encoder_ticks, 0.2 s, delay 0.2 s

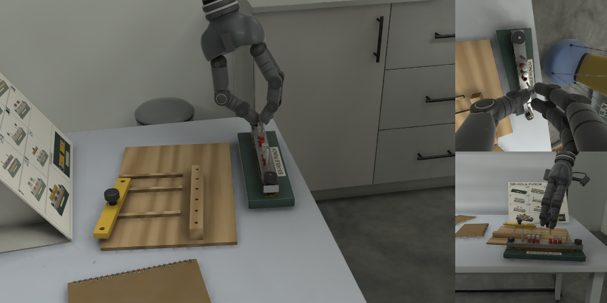R joints 119 16 -129 96 -54 46 -18, 713 -11 115, -36 11 -93, -93 -15 34, 2, tips 0 -12 176, 15 14 178, -15 10 177. Torso joints 452. Camera 504 907 553, 25 -84 -48, -96 -26 -3
3400,2226,584,3141,1429,2573,1842,2,0,-12,176,15,14,178,-15,10,177,452

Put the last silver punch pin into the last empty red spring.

3395,2225,583,3142,1427,2566,1839,0,0,-11,175,15,10,177,-15,9,178,452
